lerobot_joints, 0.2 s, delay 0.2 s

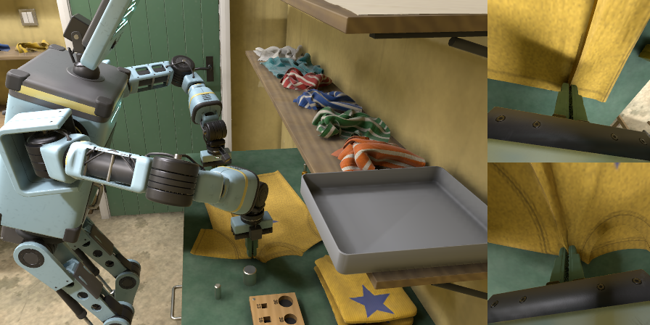R joints 116 34 -123 88 -85 59 -49, 531 -233 823, 1 0 -100, 98 19 1, 4. L joints 116 38 -124 107 -96 60 -10, 447 202 823, 0 1 -100, -98 -19 0, 3. Torso joints 448. Base. Camera 411 -1126 1600, 9 88 -47, 99 -11 0
{"right_j1.pos": 115.7, "right_j2.pos": 34.5, "right_j3.pos": -123.4, "right_j4.pos": 88.0, "right_j5.pos": -85.5, "right_j6.pos": 58.8, "right_j7.pos": -49.5, "right_grip.pos": 3, "left_j1.pos": 116.3, "left_j2.pos": 38.1, "left_j3.pos": -123.6, "left_j4.pos": 107.2, "left_j5.pos": -96.1, "left_j6.pos": 59.9, "left_j7.pos": -9.7, "left_grip.pos": 2, "t1.pos": 447.7, "forward.pos": 0.0, "left.pos": 0.0, "turn_left.pos": 0.0}

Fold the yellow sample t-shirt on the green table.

{"right_j1.pos": 118.6, "right_j2.pos": 35.4, "right_j3.pos": -122.0, "right_j4.pos": 89.2, "right_j5.pos": -83.7, "right_j6.pos": 62.1, "right_j7.pos": -50.1, "right_grip.pos": 5, "left_j1.pos": 119.4, "left_j2.pos": 39.4, "left_j3.pos": -121.6, "left_j4.pos": 108.4, "left_j5.pos": -92.4, "left_j6.pos": 63.2, "left_j7.pos": -11.0, "left_grip.pos": 4, "t1.pos": 448.0, "forward.pos": -0.1, "left.pos": -0.1, "turn_left.pos": 0.0}
